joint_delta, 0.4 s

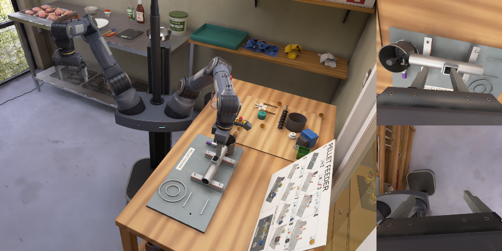R joints -34 -14 -26 89 -27 105 3, 299 -342 248, 0 0 -100, 0 -100 0, 110. L joints 13 38 14 48 -29 94 69, 576 359 129, 0 0 -100, 96 -29 0, 50. Torso joints 587. Base. Camera 1420 237 910, -78 -2 -62, -6 100 5

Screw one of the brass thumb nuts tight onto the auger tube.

R500501499500500499500500 L592347477693545429600491 B500500500
